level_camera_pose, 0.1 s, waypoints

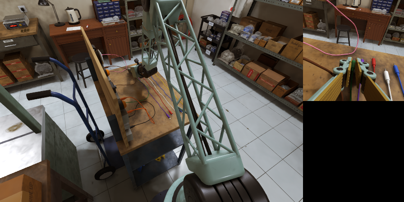R -176 702 1034, -47 50 73, 84 0 54, 10. Camera 1585, 0 73 69, 100 0 0
R456676509453550573584500554010

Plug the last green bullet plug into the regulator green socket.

R469666515445550567577500563000
